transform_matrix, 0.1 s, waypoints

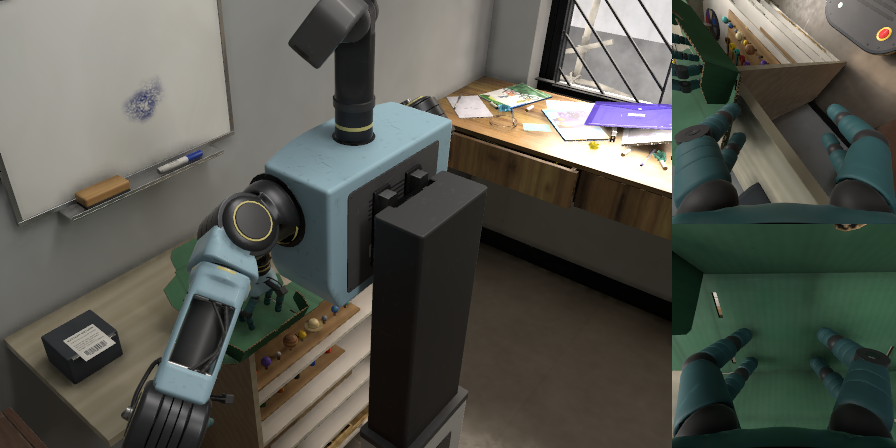R 357 -30 867, 4 0 -100, 2 100 0, 67, tips 18 -41 131, 19 42 131, -19 39 131, -19 -39 131. L 262 219 866, 38 -57 -73, -40 61 -68, 90, tips 19 53 131, 19 -53 131, -19 -53 131, -19 53 132. Base. Camera -526 713 1865, 55 -63 -55, -76 -65 0
right matrix: -0.999 0.017 0.042 0.357 0.017 1.000 -0.004 -0.030 -0.043 -0.003 -0.999 0.867; gripper: 0.067; thumb: 0.018 -0.041 0.131; index: 0.019 0.042 0.131; middle: -0.019 0.039 0.131; ring: -0.019 -0.039 0.131
left matrix: -0.834 -0.401 0.378 0.262 -0.551 0.611 -0.568 0.219 -0.003 -0.682 -0.731 0.866; gripper: 0.090; thumb: 0.019 0.053 0.131; index: 0.019 -0.053 0.131; middle: -0.019 -0.053 0.131; ring: -0.019 0.053 0.132
base: 0.000 0.000 0.000

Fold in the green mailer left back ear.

right matrix: -0.999 0.016 0.052 0.357 0.016 1.000 0.000 -0.032 -0.052 0.001 -0.999 0.860; gripper: 0.063; thumb: 0.018 -0.040 0.131; index: 0.019 0.040 0.131; middle: -0.019 0.037 0.131
left matrix: -0.833 -0.402 0.379 0.263 -0.553 0.611 -0.567 0.218 -0.003 -0.682 -0.731 0.867; gripper: 0.091; index: 0.019 -0.054 0.131; ring: -0.019 0.053 0.131
